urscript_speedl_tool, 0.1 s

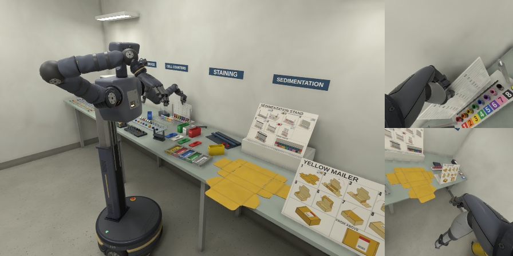R -168 244 968, 0 100 0, 97 0 -26, 96, tips 15 -12 123, 21 106 124, 4 106 125, -13 107 122, -28 104 102. L -85 576 2229, -3 99 14, -78 7 -63, 0, tips 15 -39 124, 19 -54 126, 4 -52 124, -12 -48 121, -27 -50 109. Base. Camera 777, 1 36 93, 100 -2 0

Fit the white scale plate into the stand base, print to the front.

speedl(in_tool([0.000, 0.000, 0.000, 0.00, 0.00, 0.00]), a=5) # right
rq_move(0) # right
set_thumb([0.000, 0.000, 0.000]) # right
set_index([0.000, 0.000, 0.000]) # right
set_middle([0.000, 0.000, 0.000]) # right
set_ring([0.000, 0.000, 0.000]) # right
set_little([0.000, 0.000, 0.000]) # right
speedl(in_tool([0.010, -0.006, 0.020, 0.03, 0.02, 0.26]), a=5) # left
rq_move(255) # left
set_thumb([0.000, 0.000, 0.000]) # left
set_index([0.000, 0.000, 0.000]) # left
set_middle([0.000, 0.000, 0.000]) # left
set_ring([0.000, 0.000, 0.000]) # left
set_little([0.000, 0.000, 0.000]) # left
set_base([0.000, 0.000, 0.00])
